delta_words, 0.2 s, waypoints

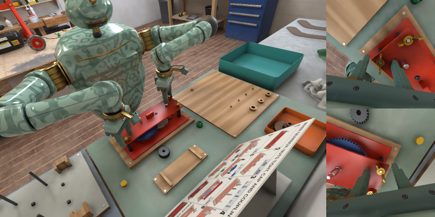R -201 486 400, 0 100 0, -28 0 -96, 50. L -38 486 625, 0 100 0, -28 0 -96, 50. Base. Camera 585, -8 66 74, 99 12 0

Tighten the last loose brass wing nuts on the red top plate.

R right 0 tipaway 0 L right 0 tipaway 0 B500500500
